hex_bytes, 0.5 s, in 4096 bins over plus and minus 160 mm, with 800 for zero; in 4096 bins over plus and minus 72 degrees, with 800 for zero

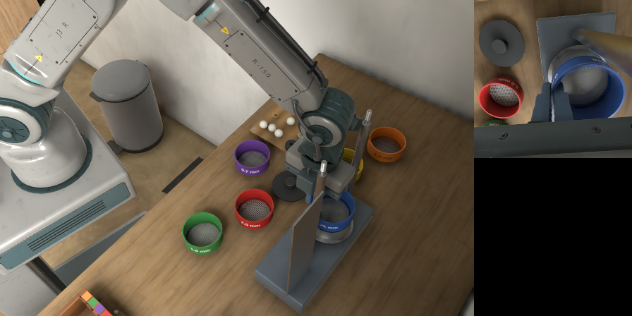R 107 717 450, 0 100 0, 76 0 -64, 3. Base. Camera 822, -4 79 61, 100 5 0

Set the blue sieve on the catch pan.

80B80582B8097B8801FFD800800800
